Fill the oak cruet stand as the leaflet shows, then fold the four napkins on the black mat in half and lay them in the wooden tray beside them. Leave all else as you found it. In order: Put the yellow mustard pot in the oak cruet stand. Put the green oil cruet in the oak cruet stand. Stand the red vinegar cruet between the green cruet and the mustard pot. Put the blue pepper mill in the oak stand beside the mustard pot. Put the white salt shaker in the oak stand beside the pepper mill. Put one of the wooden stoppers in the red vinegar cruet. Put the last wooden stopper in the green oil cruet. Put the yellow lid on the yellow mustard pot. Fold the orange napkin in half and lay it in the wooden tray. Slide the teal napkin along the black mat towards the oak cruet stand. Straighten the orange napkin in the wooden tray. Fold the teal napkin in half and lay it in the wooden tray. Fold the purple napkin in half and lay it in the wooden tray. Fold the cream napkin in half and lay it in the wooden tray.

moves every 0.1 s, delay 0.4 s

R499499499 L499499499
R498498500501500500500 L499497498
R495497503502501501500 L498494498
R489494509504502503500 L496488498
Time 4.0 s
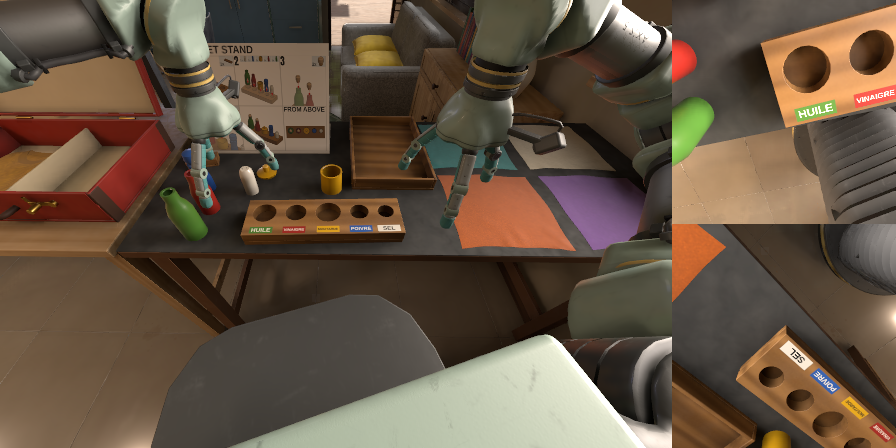C550 R546566329500600500404500472142t500418647i571541647m429541647e610534318 L449572345500600500596500528142t500582647i571459647m429459647e402517293 E484550

R482491515506502505500 L493482499
R475488523508503507500 L488476499
R469486529510504508500 L484471498500501500500
R466484533512504509500 L478469497
R463483534513504509500 L472471496500502500500
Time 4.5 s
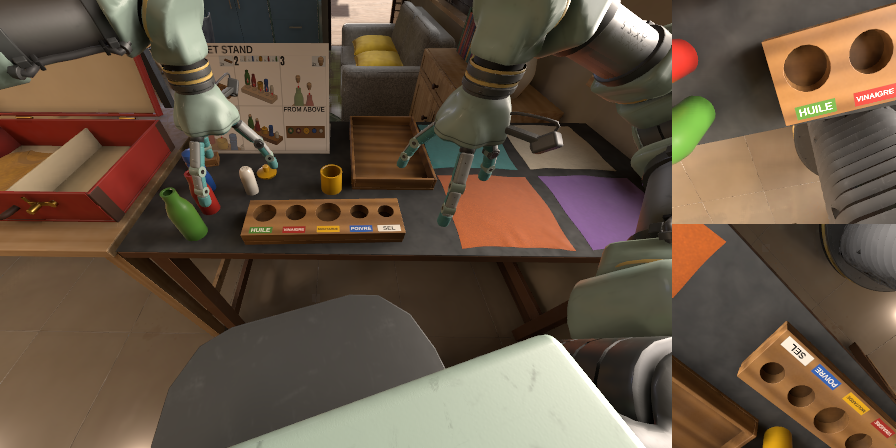C550 R544566331498600502404499473142t500418647i571541647m429541647e608534319 L449570345500600500596500528142t500582647i571459647m429459647e402516292 E484550

R463483535514504509500 L466475495500503500500
R462483535514504509500 L461479494500504500500
R462483535514504509500 L458483493500504500500
R463484535514503509500 L457485492500504500500
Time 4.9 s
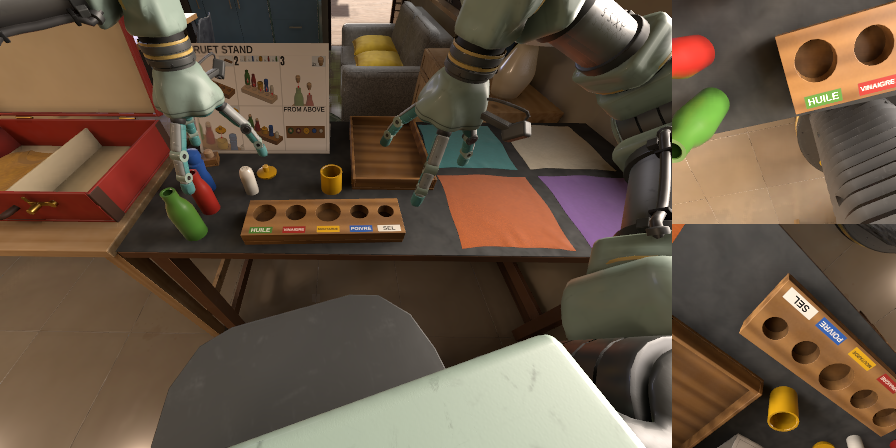C550 R534562341490599513403493477142t500418647i571541647m429541647e602534324 L443562345500600500596500527142t500582647i571459647m429459647e400510288 E484550

R465485533513503508500 L460487493500503500500
R469486530512502507500 L465489494500503500500
R475488524510502505500 L473491495
R482491517508502504500 L481493496500502500500
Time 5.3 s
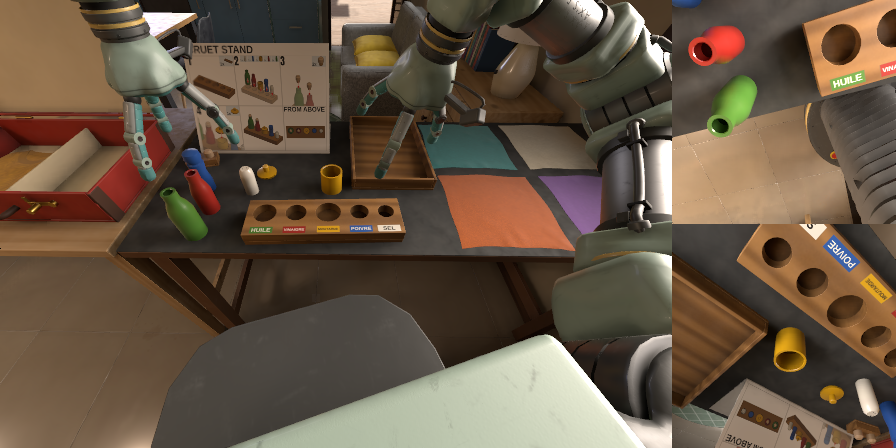C550 R522556353481594528403487480142t500418647i571541647m429541647e594533329 L431555343500600500597500523142t500582647i571459647m429459647e395507282 E484550

R489494510 L489495497
hold
hold
L500499498
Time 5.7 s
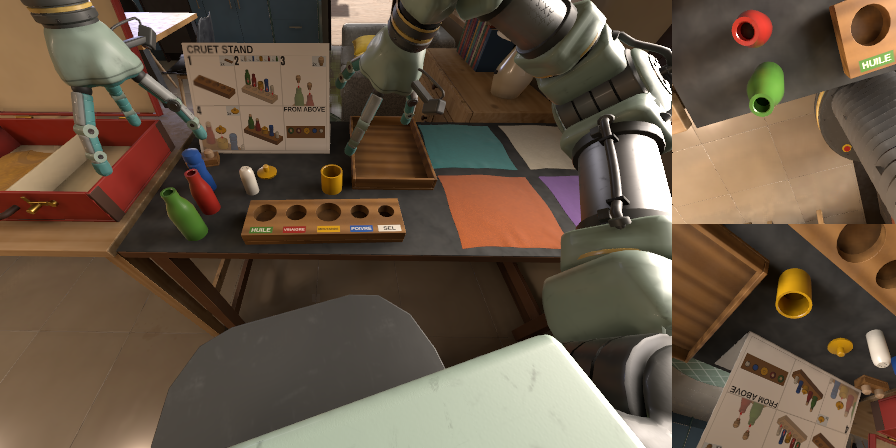C550 R513552363476588540404483480142t500418647i571541647m429541647e588533332 L421552342500600500598500520142t500582647i571459647m429459647e392505278 E484550

hold
hold
hold
hold
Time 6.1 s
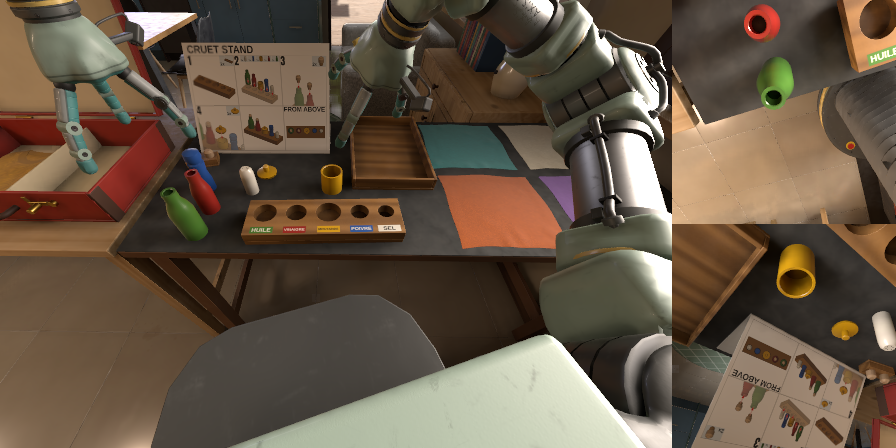C550 R511551365475587543404482480142t500418647i571541647m429541647e587534332 L419551341500600500598500519142t500582647i571459647m429459647e391505277 E484550

R500498498 L500498498
R500497497
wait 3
R500499499t500501500i499500500m501500500
R499501501t500509500i492496500m508496500
R497504502498499499500t500512500i490494500m510494500
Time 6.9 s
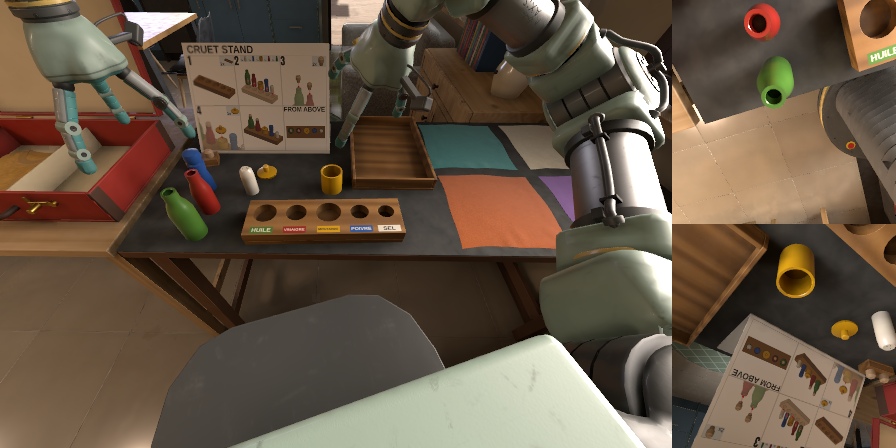C550 R511551365475587543404482480142t500418647i571541647m429541647e587533332 L418551341500600500598500519142t500582647i571459647m429459647e391505277 E484550

R494509506495498497500t500511500i491494500m509494500
R492513509493498496500t500508499i491495499m509495499
R490518512490497494500t500506500i491495500m509495500
R488522514489497493500t500505500i491495500m509495500
R487524515488496493500t500506500i490494500m510494500
R486525516488496492500t500507500i491495500m509495500
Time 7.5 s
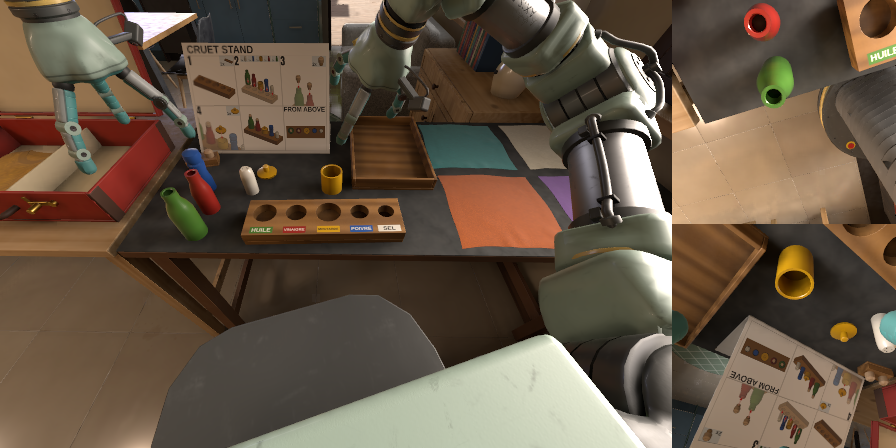C550 R509553366476588540404483480123t500431647i560535647m440535647e584534333 L418551341500600500598500519142t500582647i571459647m429459647e391505277 E484550

R486525516488496492500t500508500i496498500m504498500
R486525516489496492500t500508500i497498500m503498500
R486525515489496492500t500502500i499499500m501499500
R487526514490496492500t500505500i487492499m513492499
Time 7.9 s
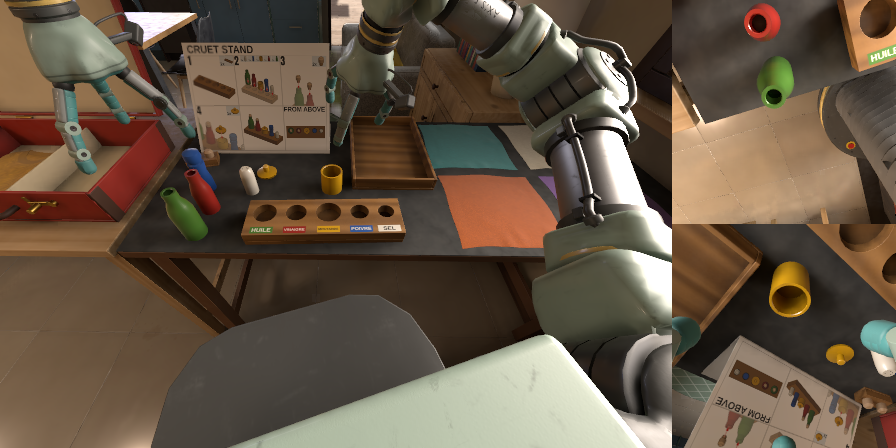C550 R506561371481594528403487478101t500438647i549528647m451528647e577534336 L418551341500600500598500519142t500582647i571459647m429459647e391505277 E484550

R489527513491496492500t500499500i499499500m501499500
R491529511492497493500t500503500
R493531508493498495500t500502500i505503500m495503500
R495532507495499496500t500503500
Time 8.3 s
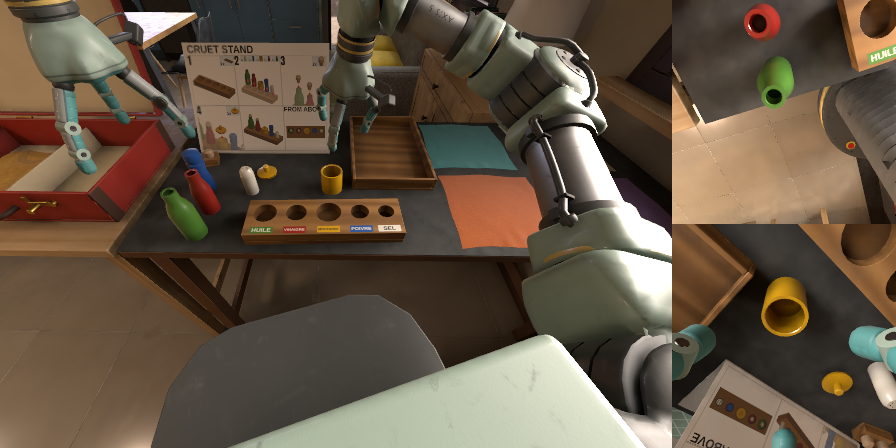C550 R501569376489598514403493475090t500445647i545526647m455526647e566534338 L419551341500600500598500519142t500582647i571459647m429459647e391505277 E484550

R496531505496500497500
R497528504497500497500
R498522503498500498500
R499515502498500498500
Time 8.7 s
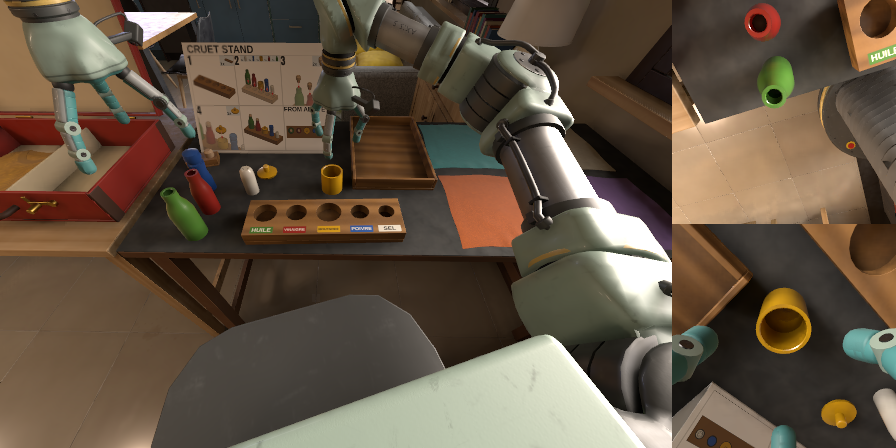C550 R497582377496600504404498472086t500448647i544525647m456525647e557540338 L417554339500600500598500520142t500582647i571459647m429459647e390507274 E484550

hold
hold
R500500499
hold
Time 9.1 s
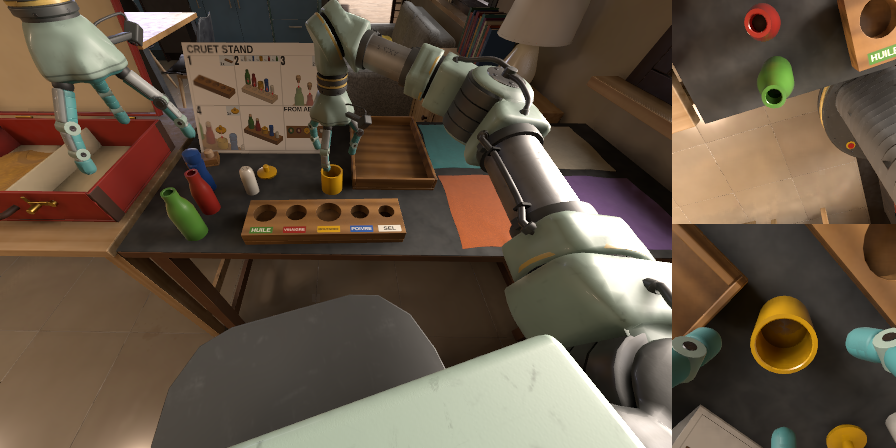C550 R496591379499600501404500472086t500449647i544525647m456525647e554544339 L417554339500600500598500520142t500582647i571459647m429459647e390507274 E484550

hold
hold
R501501499
R501504499
R501511499
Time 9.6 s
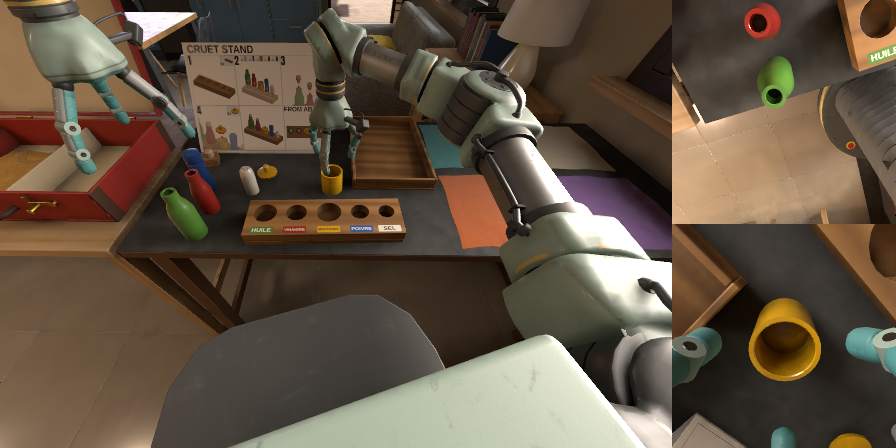C550 R496593379500600500404500472086t500449647i544525647m456525647e553544339 L417554339500600500598500520142t500582647i571459647m429459647e390507274 E484550

R501517499
R502523499
R502525499
R502526498
R501523498501500501500
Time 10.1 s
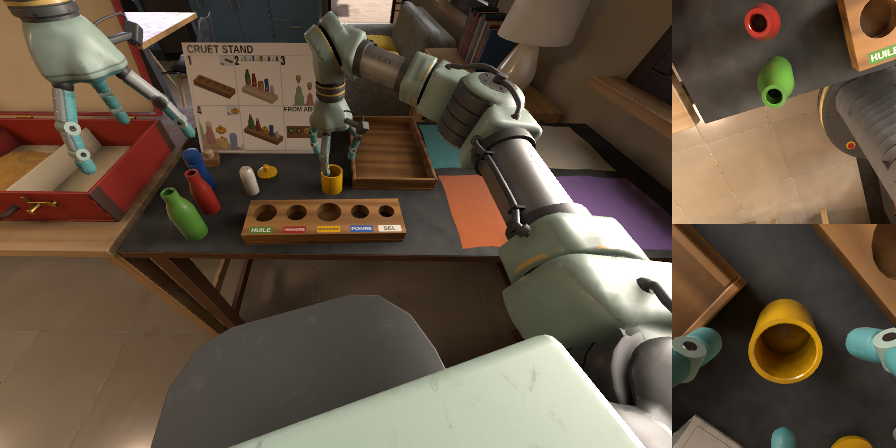C550 R496595379500600500404500472086t500449647i544525647m456525647e553546339 L417554339500600500598500520142t500582647i571459647m429459647e390507274 E484550

R501518498
R501512499
hold
R501503499
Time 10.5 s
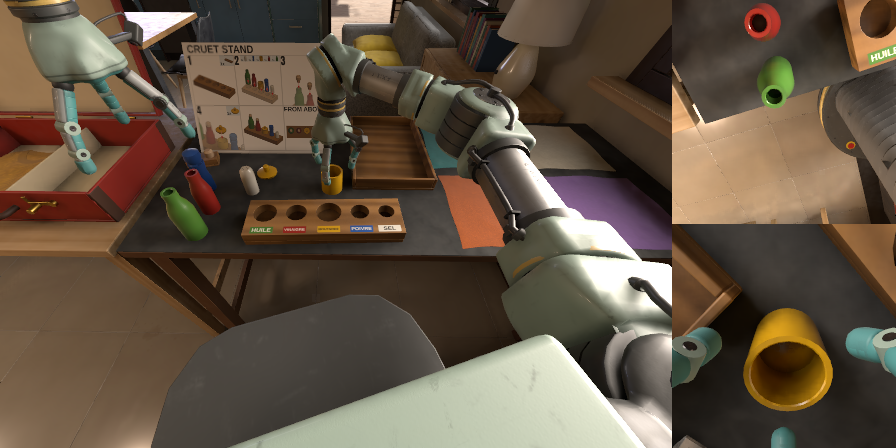C550 R497603379500600500404500472086t500449647i544525647m456525647e555552339 L417554339500600500598500520142t500582647i571459647m429459647e390507274 E484550

hold
Rt500498500
hold
Rt500497500
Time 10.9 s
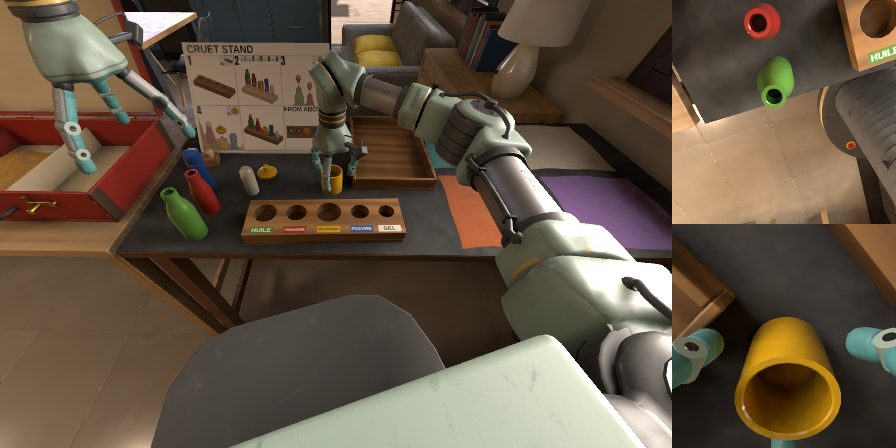C550 R497607379500600500404500472085t500450647i544525647m456525647e555554339 L417554339500600500598500520142t500582647i571459647m429459647e390507274 E484550

Rt500505500i496498500m504498500
hold
Ri496498500m504498500
Rt500505500i496498500m504498500
Rt500505500i496497500m504497500
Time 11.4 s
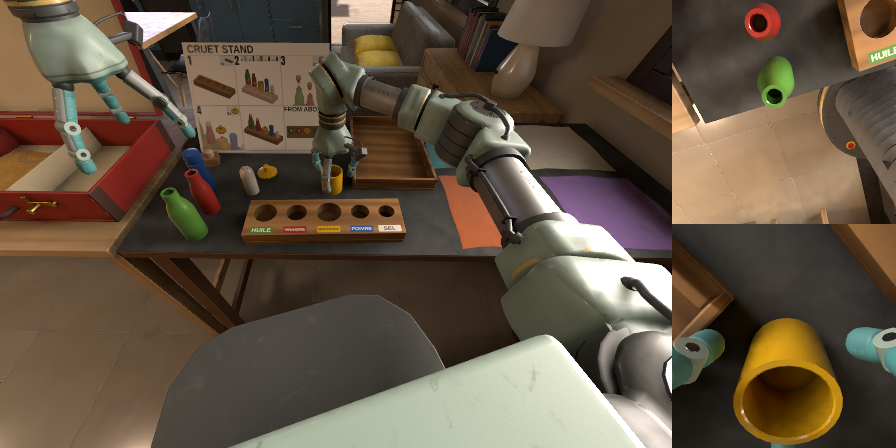C550 R497608379500600500404500472084t500451647i544525647m456525647e555555339 L417554339500600500598500520142t500582647i571459647m429459647e390507274 E484550

Rt500505500i496497500m504497500
Rt500505500i496497500m504497500
Rt500505500i496498500m504498500
Rt500505500i495498500m505498500
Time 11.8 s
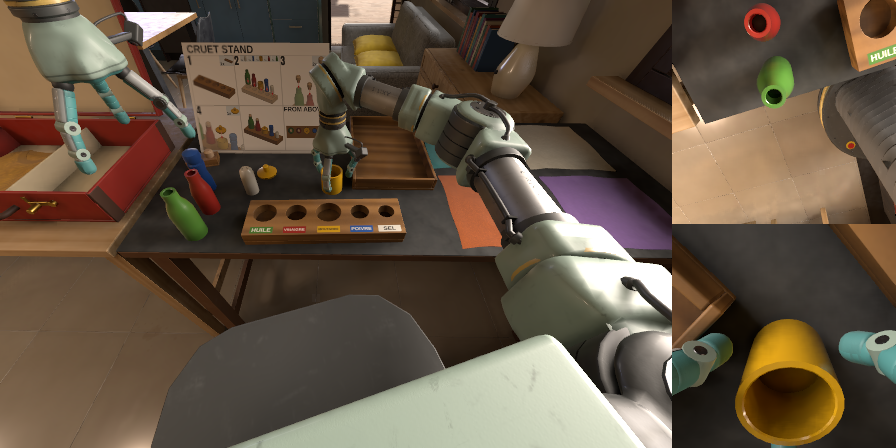C550 R497608379499600500404500472072t500458647i539522647m461523647e555555339 L417554339500600500598500520142t500582647i571459647m429459647e390507274 E484550

Rt500505500i495498500m505498500
Rt500505500i495498500m505498500
Rt500505500i496497500m504497500
Rt500505500i501500500m504497500
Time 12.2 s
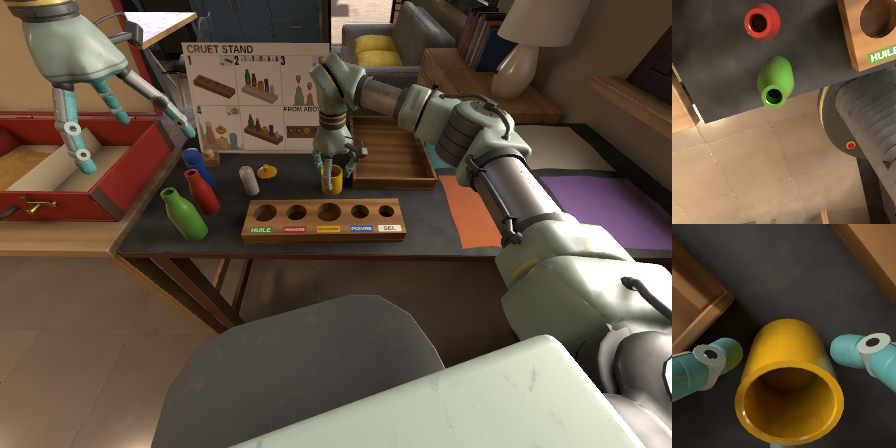C550 R497608379499600500404500472061t500464647i534520647m466520647e555555339 L417554339500600500598500520142t500582647i571459647m429459647e390507274 E484550

Rt500503499i496498499m503498499
Rt500507497i489494497m510495497
Rt500512495i482490494m516491494
Rt500513495i482489493m517490493
hold
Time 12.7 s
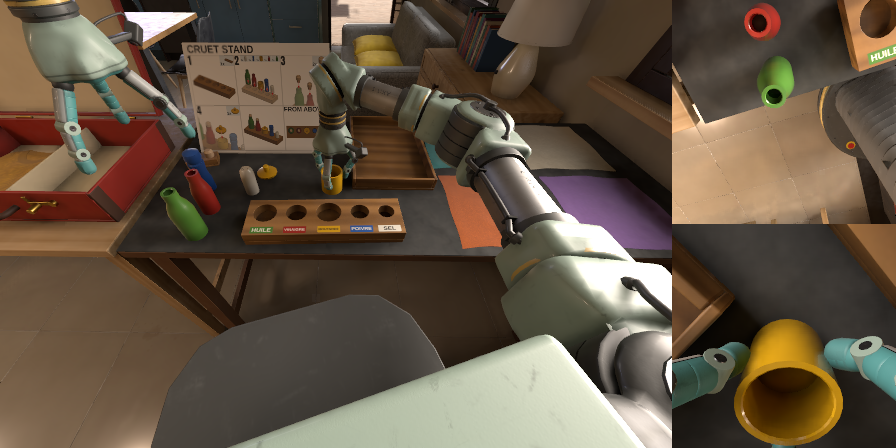C550 R497608379500600500404500472052t500469647i532518647m470518647e555555339 L417554339500600500598500520142t500582647i571459647m429459647e390507274 E484550

Ri483490494m517491494
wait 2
R501495499
R501492498
R501485498
R500480497
R500473497
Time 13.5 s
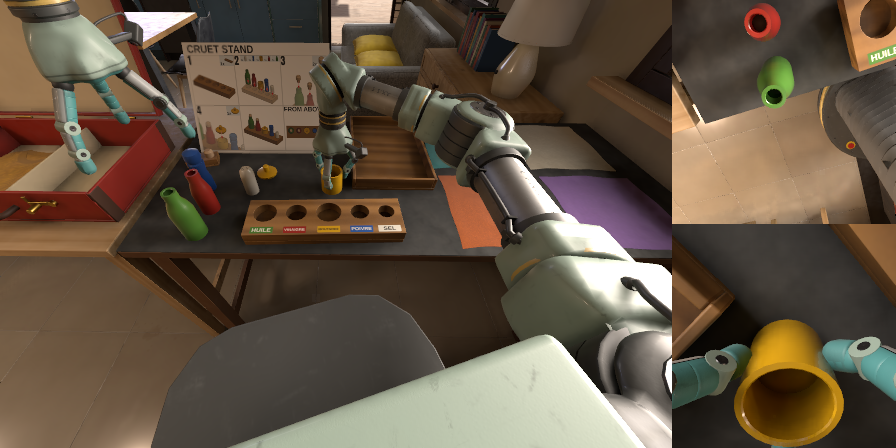C550 R497608379500600500404500472050t500470646i531517646m471517646e555554339 L417554339500600500598500520142t500582647i571459647m429459647e390507274 E484550

R500470495
R500470491
R500474485
R500481476
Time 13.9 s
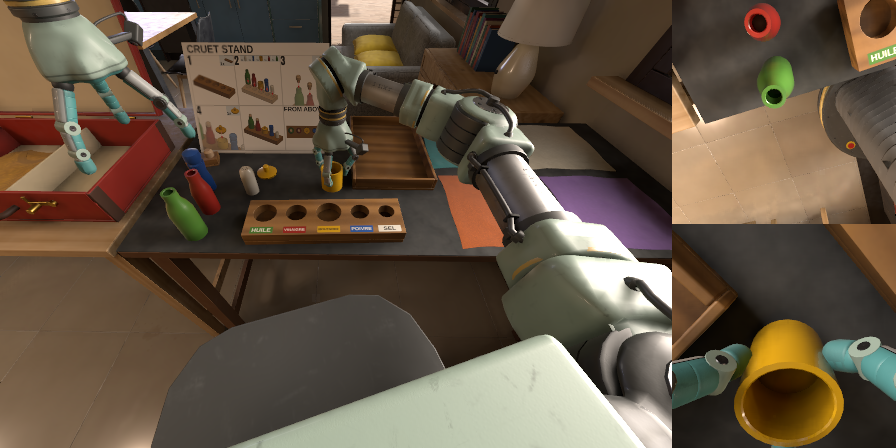C550 R497604379499600500404500472050t500470646i531517646m471517646e555551339 L417554339500600500598500520142t500582647i571459647m429459647e390507274 E484550

R499487467
R499492460e510506500
R499496456
R499498455
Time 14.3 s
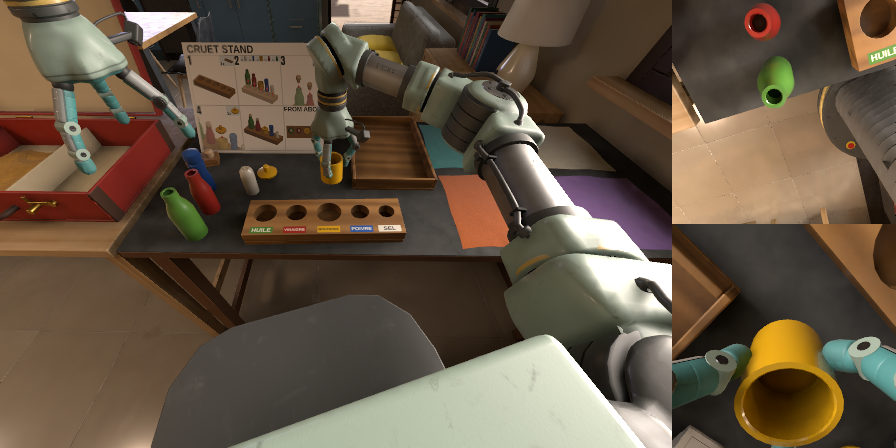C550 R497595376499600501404500472050t500470646i531517646m471517646e557546339 L417554339500600500598500520142t500582647i571459647m429459647e390507274 E484550

R498500455
R499501459
R499504464
R499506473
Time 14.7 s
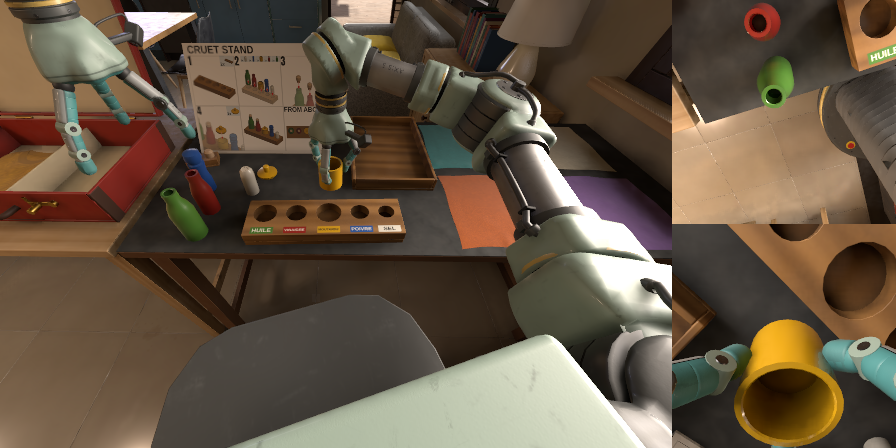C550 R497590366499600501404500472050t500470646i531517646m471517646e563546340 L419551341500600500598500519142t500582647i571459647m429459647e391505277 E484550

R500508482
R500507490t500512496i482491494m517492494
R500506495
hold
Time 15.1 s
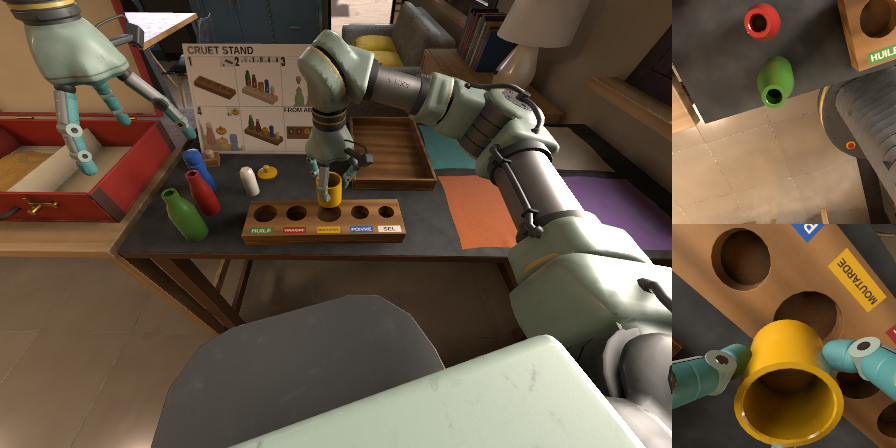C550 R497592353499600501404500472050t500470646i531517646m471517646e565549340 L419552341500600500598500519142t500582647i571459647m429459647e391505277 E484550

hold
hold
hold
R501499499
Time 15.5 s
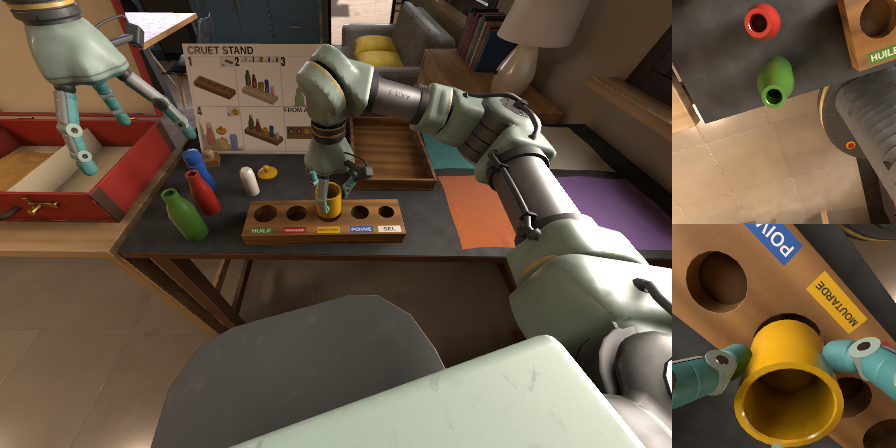C550 R497595350499600500404500472050t500470646i530518646m471517646e565551340 L419552341500600500598500519142t500582647i571459647m429459647e391505277 E484550

R501500499
R501502499
R500504499
R500506499
R500508499
R501509499
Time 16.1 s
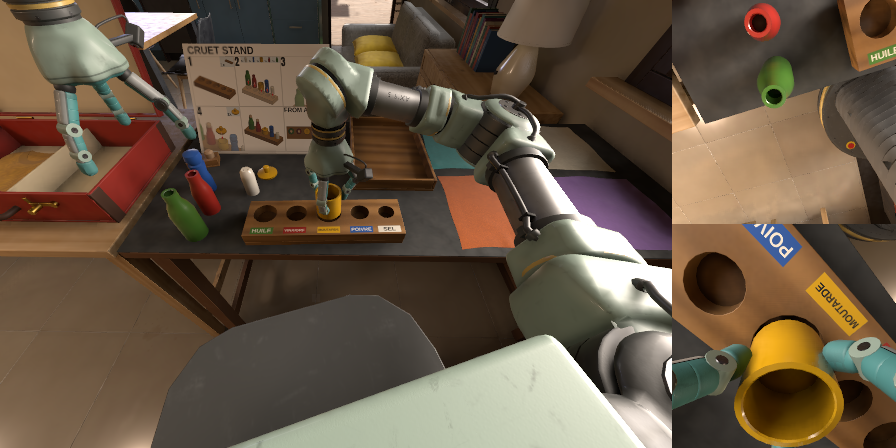C550 R497595350499600500404500472050t500470646i530518646m471517646e565551340 L419552341500600500598500519142t500582647i571459647m429459647e391505277 E484550

R501509499
R501508499
R500508498
R500508498m518493494
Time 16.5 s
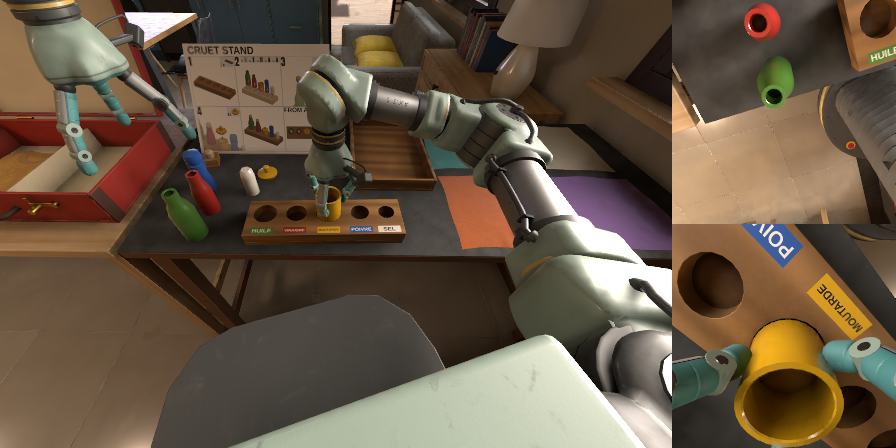C550 R497598350500600500404500472050t500470646i530518646m471517646e565553340 L419552341500600500598500519142t500582647i571459647m429459647e391505277 E484550

R500507499
R500504499
R501502499
R501501499
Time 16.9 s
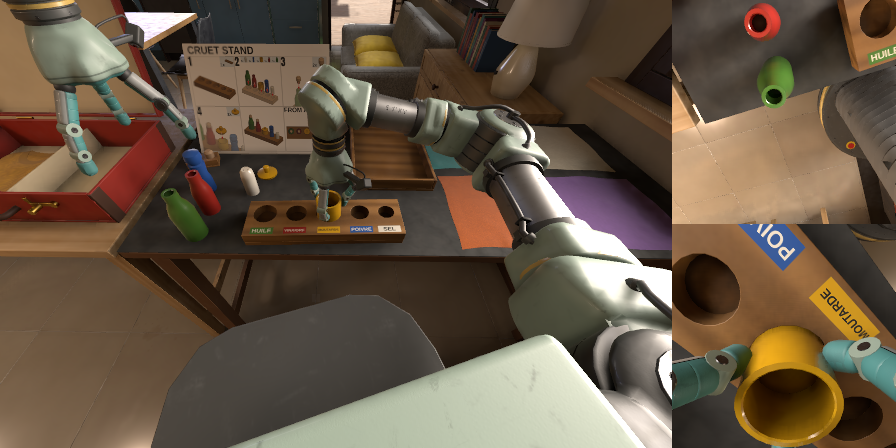C550 R497601350500600500404500472050t500470646i530518646m471517646e565555340 L419552341500600500598500519142t500582647i571459647m429459647e391505277 E484550

hold
hold
Rt500506499i491496498m509496498
Rt500500501i499500500m500500501
Rt500498500i501501500m499501500
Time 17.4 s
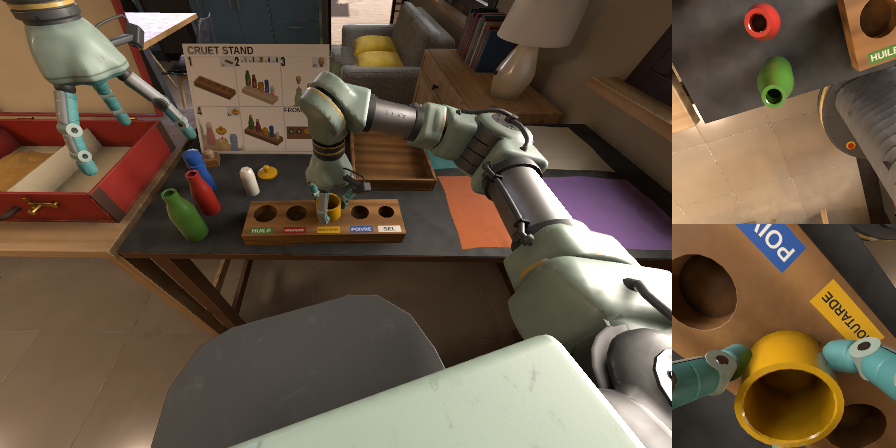C550 R497602350499600500404499472051t500470646i531518646m471518646e565556340 L419552341500600500598500519142t500582647i571459647m429459647e391505277 E484550

Rt500497500i502501500m498501500
Rt500496499i503502500m497502499
Rt500490500i507504500m493504500
Rt500489500i508505500m492504500
Ri504502500m494503500
hold
Rt500498500
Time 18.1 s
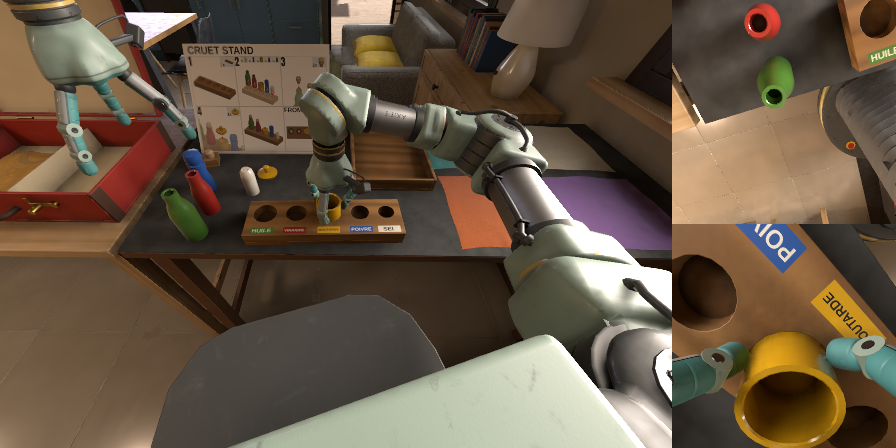C550 R497603350499600500404500472058t500466646i534520647m468519646e565557339 L419552341500600500598500519142t500582647i571459647m429459647e391505277 E484550

hold
hold
R500496499
R500492499
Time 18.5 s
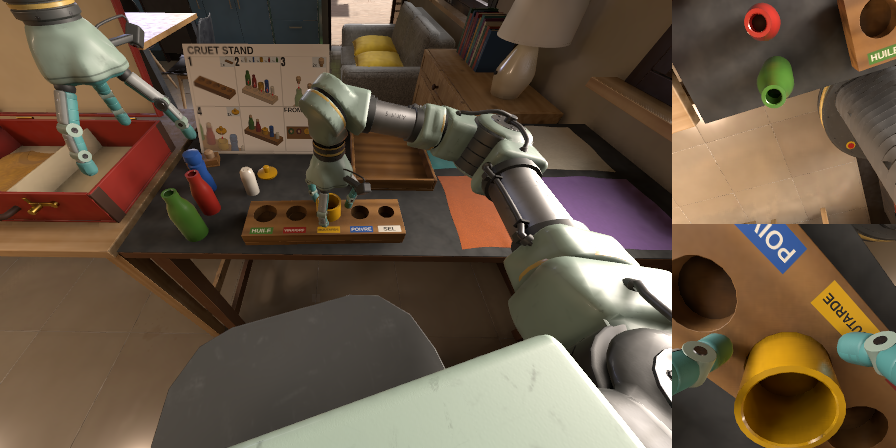C550 R497603350499600500404500472074t500455646i539522647m461523646e565557339 L419552341500600500598500519142t500582647i571459647m429459647e391505277 E484550

R500484499
R501476499
R502468499
R504464499
R510463500
R518465501
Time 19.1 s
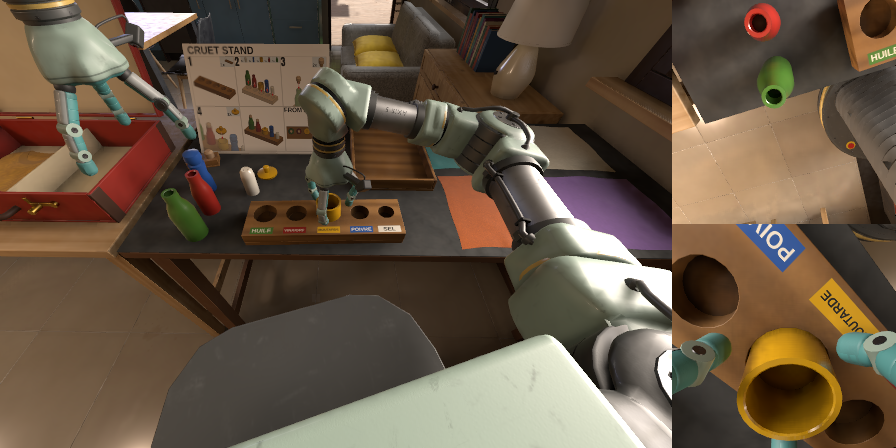C550 R497599350499600500404500472074t500455646i539522647m461523646e565554340 L419552341500600500598500519142t500582647i571459647m429459647e391505277 E484550

R529469502
R538474504
R546477505
R550479505
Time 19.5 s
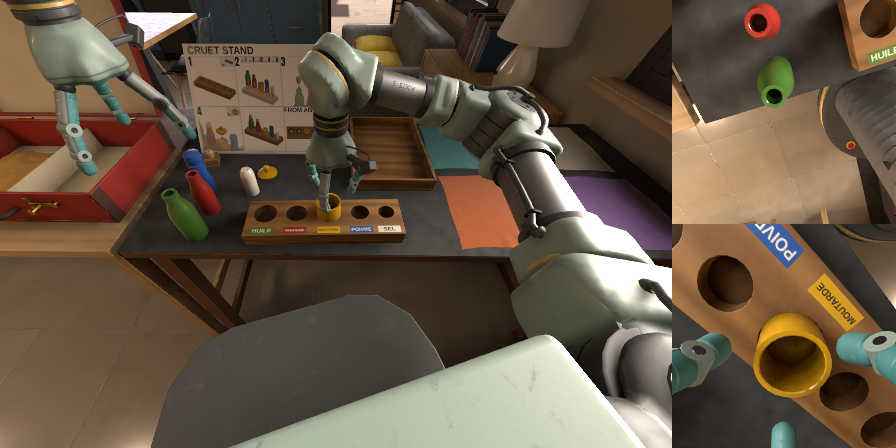C550 R499588350499600501404500472074t500455646i539522647m461523646e567546339 L418552341500600500598500519142t500582647i571459647m429459647e391505277 E484550

R552480505
R552480505
R552480505
R551480506
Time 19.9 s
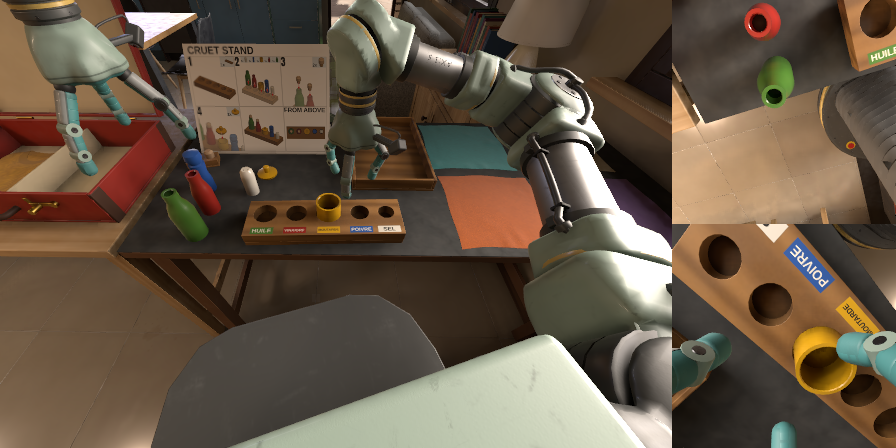C550 R513580352499600501404499472074t500455646i539522647m461523646e579540336 L419552341500600500598500519142t500582647i571459647m429459647e391505277 E484550

R547482505
R541484504
R531487503 L500499498
R521491501
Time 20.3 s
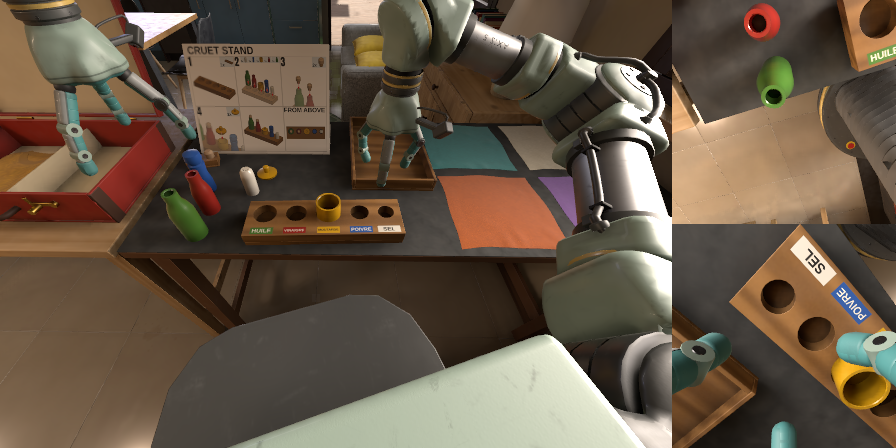C550 R529574354499600501404499472074t500455646i539522647m461523646e593536330 L419552341500600500598500519142t500582647i571459647m429459647e391505277 E484550

R512495500
hold
hold
hold
